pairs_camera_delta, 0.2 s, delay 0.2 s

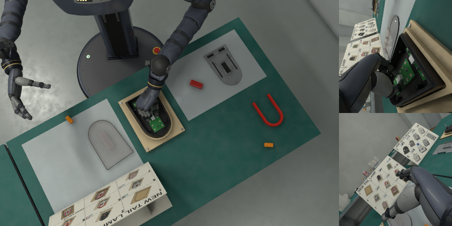R -441 -41 1222, 88 48 1, -46 85 -25, 96, tips 15 -12 123, 21 106 124, 4 106 125, -13 107 122, -28 104 102. L -71 12 1440, 29 72 63, 85 -49 17, 13, tips 14 -27 125, 15 -65 125, 7 -45 68, -10 -40 61, -21 -39 55. Base. Camera 1426, 0 -26 -97

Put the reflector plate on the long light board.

L: position x=+0 y=-6 z=-19 grip=+2 thumb thumb_x=+1 thumb_y=+0 thumb_z=+0 index index_x=+0 index_y=-2 index_z=+0 middle middle_x=+0 middle_y=+0 middle_z=+3 ring ring_x=+0 ring_y=-1 ring_z=+5 little little_x=+0 little_y=+0 little_z=+5 | base forward=+0 left=+0 turn_left=+0.0
